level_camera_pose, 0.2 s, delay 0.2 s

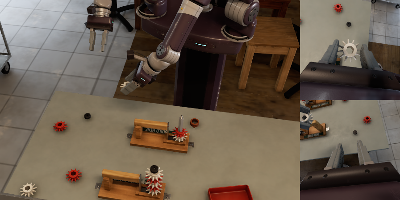R -201 897 1185, -11 72 -68, -99 1 17, 36. L -78 935 1013, -63 76 12, 20 1 98, 55. Base. Camera 2001, 0 71 71, 100 -1 0
R450724546489572432401501517036 L481734503437576512520501598055 B500500500

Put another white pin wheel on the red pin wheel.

R450724546489572432401500517036 L481732503436576510516501599045
